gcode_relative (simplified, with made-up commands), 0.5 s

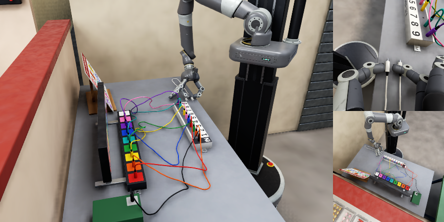R 155 -296 815, 53 41 -74, 72 -68 13, 16, tips 0 -21 158, 30 122 159, 0 19 160, -30 125 157. Base. Camera 1479 369 1535, -74 -47 -48, -53 85 -1

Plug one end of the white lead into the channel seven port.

G91 G1 X-0.4 Y0.5 Z-4.7 A0.0 B0.0 C0.0 S16.2
